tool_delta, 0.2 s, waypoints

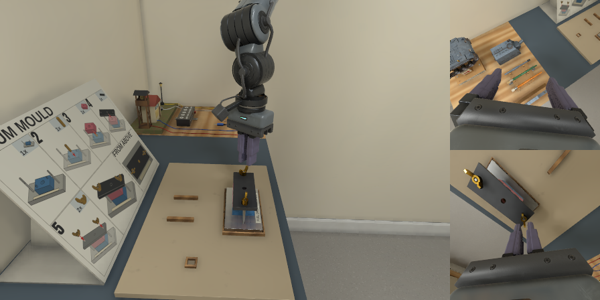R 60 312 579, 0 100 0, -77 0 64, 13. L 35 184 -82, -56 74 37, 66 14 74, 94. Base. Camera 432, 1 45 89, 100 -2 0

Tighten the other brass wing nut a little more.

R507499504500500500500 L500500500 B500500500
